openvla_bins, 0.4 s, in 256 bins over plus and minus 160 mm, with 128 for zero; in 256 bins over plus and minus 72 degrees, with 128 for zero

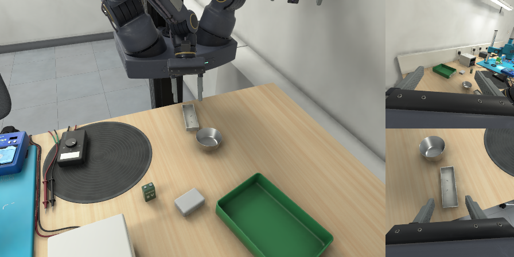R -15 -96 809, 6 99 14, -99 7 -12, 66. L 281 -355 700, -28 71 -65, -96 -20 20, 110. Camera 534, 3 -72 -69

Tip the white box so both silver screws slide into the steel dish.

128 145 132 128 127 127 112 128 128 128 128 128 128 255
